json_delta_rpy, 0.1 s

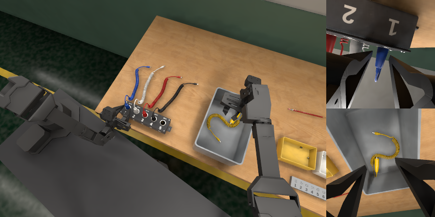R 492 -215 179, -1 -1 -100, -18 98 0, 56. L 289 215 67, 93 17 -34, -18 98 0, 33. Camera 145 -146 849, 29 25 -92, 58 -81 -4

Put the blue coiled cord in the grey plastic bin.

{"left": {"position": {"x": 3.4, "y": 1.1, "z": -1.9}}}
